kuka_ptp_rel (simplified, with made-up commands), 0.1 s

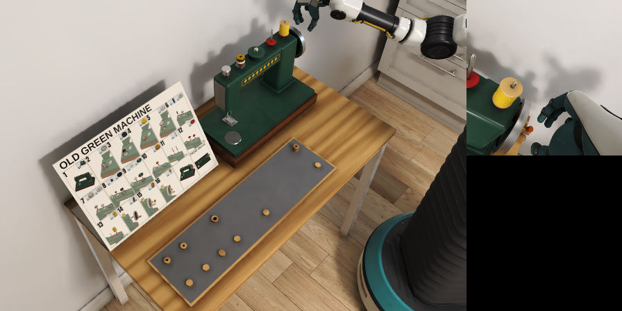R joints 36 23 75 -7 -82 41, 567 -490 266, 1 -4 -100, 63 -78 4, 31, tips 15 24 125, 23 70 126, 6 70 125, -10 40 65, -22 40 58. Torso joints 427. Base. Camera 817 764 1222, -1 -61 -80, -100 1 0

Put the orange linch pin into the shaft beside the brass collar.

PTP_REL {A1 -2.20, A2 1.33, A3 4.50, A4 3.36, A5 -1.37, A6 -2.27}
GRIP(31.1)
SET_little({little_x -0.3, little_y -0.3, little_z 1.4})
